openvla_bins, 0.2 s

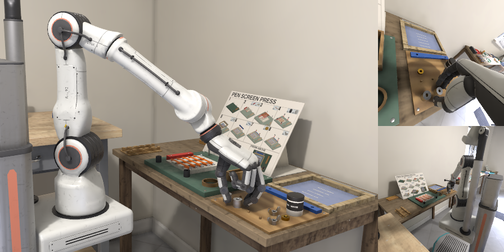R 140 206 1164, -2 98 19, 98 6 -19, 34, tips 21 39 177, 34 94 178, 9 94 177, -14 57 94, -30 55 84. Base. Camera 455, 3 -98 -20

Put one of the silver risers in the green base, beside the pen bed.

128 128 128 128 128 128 59 128 130 128 128 126 128 128 126 128 128 128 128 128 128 128 128 128 128
